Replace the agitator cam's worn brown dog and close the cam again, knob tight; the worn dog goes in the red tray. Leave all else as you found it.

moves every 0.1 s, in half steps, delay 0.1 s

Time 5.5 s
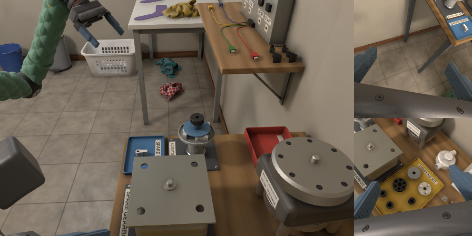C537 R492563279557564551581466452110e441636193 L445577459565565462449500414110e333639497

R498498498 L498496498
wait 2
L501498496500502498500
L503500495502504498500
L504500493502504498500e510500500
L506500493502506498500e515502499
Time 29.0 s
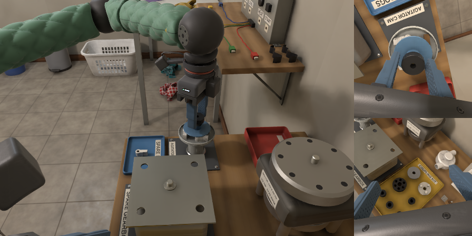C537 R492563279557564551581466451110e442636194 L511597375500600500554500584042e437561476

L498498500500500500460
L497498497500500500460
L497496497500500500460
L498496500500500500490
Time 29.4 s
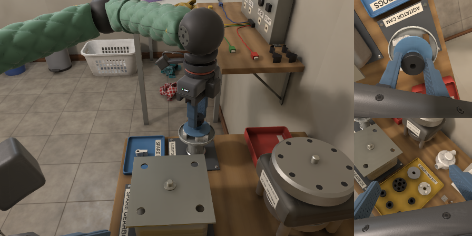C537 R492563279557564551581466451110e442636194 L511597375499600500555500583033e437561476

L498496500500492500490
L498496500500452500490
L498496500500412500500e505498495
L498496500500390500500
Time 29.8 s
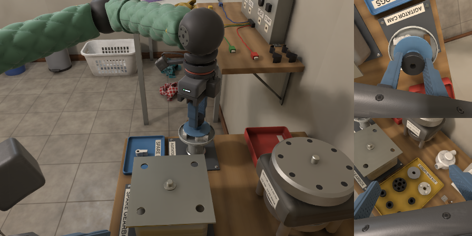C537 R492563279557564551581466451110e442636194 L511597375499600500534500594033e437560476

L498496500502388500500
L498496500502388500500e506492493
L498496500500388500500
L498496500502388500500
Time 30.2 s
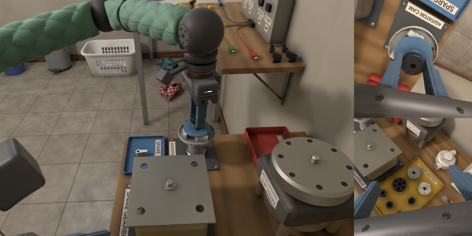C537 R492563279557564551581466452110e442636194 L511597375500600500454500589033e436558476

L498496500502386500500e505494495
L498496500502386500500
L498496500502388500500
L496496499502388500500e506492493
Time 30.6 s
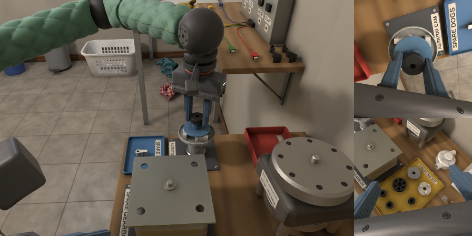C537 R492563279557564551581466451110e442636194 L511597375500600500403500525033e436557476

L496496499502388500500
L496496499502386500500
L496496499500386502500e506490493
R496496499 L496496499500388502500
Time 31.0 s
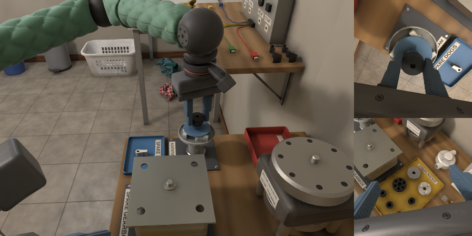C537 R492563279557564551581466451110e442636194 L511597375500600500416500445033e436554476

L496496499502388500500
L496496499500388502500
L496496499500388502500e506492493
L496496499500388500500
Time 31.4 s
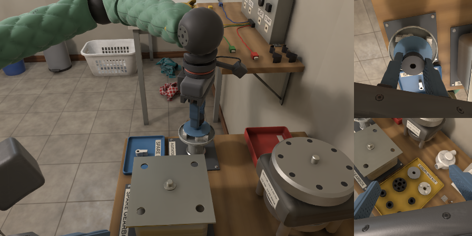C537 R492563279557564551581466451110e442636194 L511597375500600500474500403033e435553476

L496496499500388500500
L496496499500388502500
L496496499500388502500e506488491
L496496499500388502500
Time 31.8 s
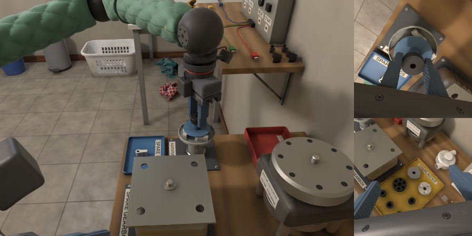C537 R492563279557564551581466451110e442636194 L511597375500600500563500423033e435549476

L496496499500388500500
L496496499500388500500
L496496499500396502500e508492490
L496496499500434502500
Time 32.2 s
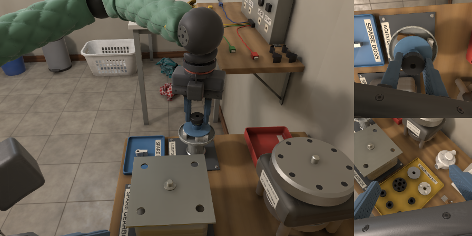C537 R492563279557564551581466451110e442636194 L511597375500600500600500494033e434547476

hold
hold
L496496499500500500500
hold
hold
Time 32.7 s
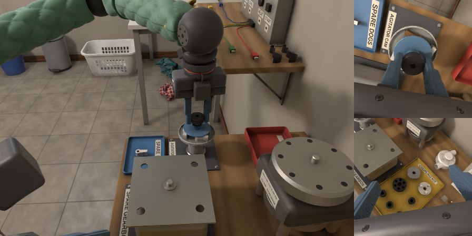C537 R492563279557564551581466451110e442636194 L511597375500600500599500514033e434547476

L496496499500502500510
L496496499500502502509
hold
L498496498500500500500
L498498498500508500500
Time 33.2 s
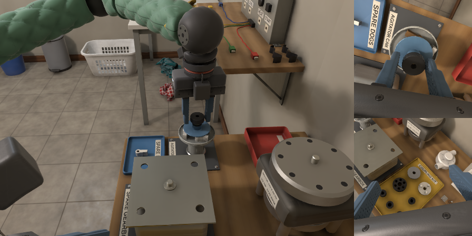C537 R492562279557564551581466452110e442636194 L511597375499600500599501514042e434547476

L498498498500546500500
L498496500500588500500
L498496500500608500500e510514494
L498498500500612498500
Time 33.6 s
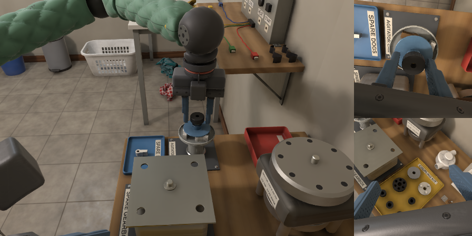C537 R492563279557564551581466451110e442636194 L511597375499600500596501471042e435549476

L498496498500614498500
L498496500500612500500e510514494
L498498500500612500500
L498498500500612500500
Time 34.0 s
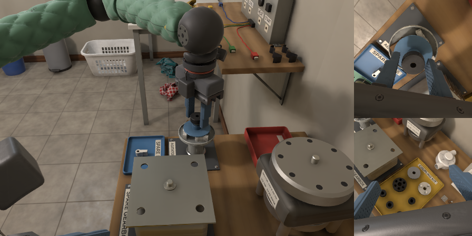C537 R492563279557564551581466451110e442636194 L511597375500600500542500409042e435551476

L498498498500612500500e510514494
L498496498500610500500
L498496500500614500500
L498498500500616500500e510516494
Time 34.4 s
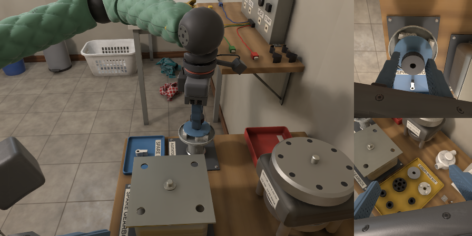C537 R492563279557564551581466451110e442636194 L511597375500600500461500408042e436553476

L498498500500612500500
L498496500498610500500
L498496500498612500500e508512493
L498498500500614500500
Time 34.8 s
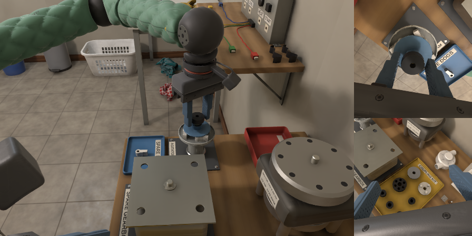C537 R492563279557564551581466451110e442636194 L511597375500600500406500467042e436555476

L498496498500612500500
L498498498500612500500
L498496500500614500500e510512492
L496496499500614500500
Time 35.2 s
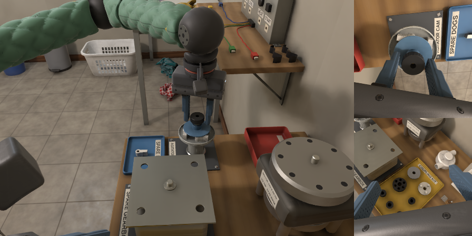C537 R492563279557564551581466451110e442636194 L511597375500600500408500538042e436557476

L496496499500612500500
L498498500500612500500e508508493
L498498498500614500500
L498496498500612500500
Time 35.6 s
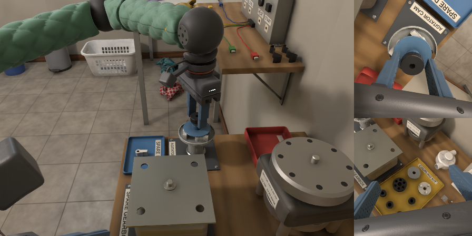C537 R492563279557564551581466451110e442636194 L511597375500600500478500597042e437559476

L498496498500610500500
L498496500500604500500e508508493
L498498500500566500500
hold
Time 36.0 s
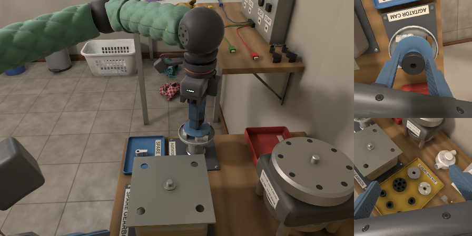C537 R492563279557564551581466451110e442636194 L511597375500600500551500586042e437560476

hold
L498496500500500500460
L498496500500500500460
L498496500500500500460
